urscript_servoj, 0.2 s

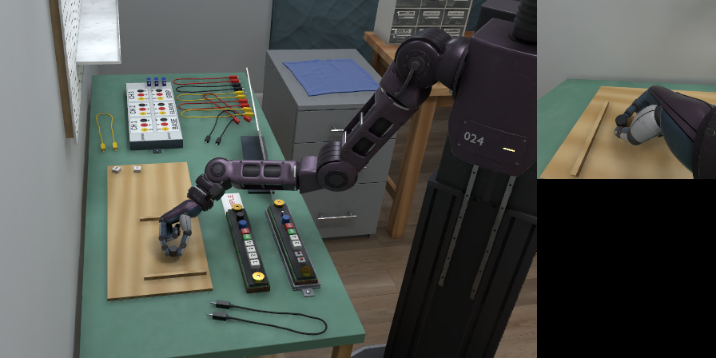R joints 1 21 62 64 58 -55 -15, 354 -538 35, 55 38 -74, 57 -82 0, 6, tips 13 25 104, 14 50 105, 6 38 53, -8 35 48, -18 35 43. Torso joints 740. Base. Camera 1137 134 896, -73 -42 -54, -54 84 7
servoj([0.0241, 0.3616, 1.0866, 1.1086, 1.0209, -0.9543, -0.2601])
rq_move(236)
set_thumb([0.013, 0.025, 0.104])
set_index([0.014, 0.050, 0.105])
set_middle([0.006, 0.038, 0.053])
set_ring([-0.008, 0.035, 0.048])
set_little([-0.018, 0.035, 0.043])
set_torso([0.740])
set_base([0.000, 0.000, 0.0000])

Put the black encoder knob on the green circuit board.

servoj([0.0359, 0.3722, 1.1109, 1.0384, 1.0987, -0.9589, -0.3311])
rq_move(255)
set_thumb([0.015, 0.041, 0.099])
set_index([0.016, 0.036, 0.100])
set_base([0.000, 0.000, -0.0001])
